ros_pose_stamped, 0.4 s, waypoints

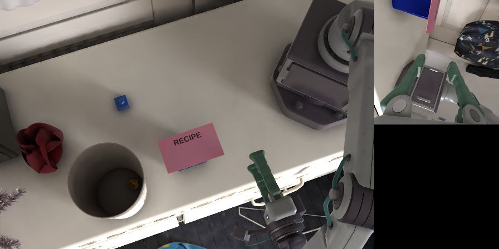R 286 -62 147, -69 -70 -19, -12 -14 98, 50. Camera 496 -117 997, -25 -12 -96, -44 90 0
pose: {position: {x: 0.2863, y: -0.0619, z: 0.1474}, orientation: {x: 0.715, y: -0.290, z: -0.246, w: 0.587}}
gripper: {position: 0.0504}

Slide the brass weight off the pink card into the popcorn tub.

finished: true
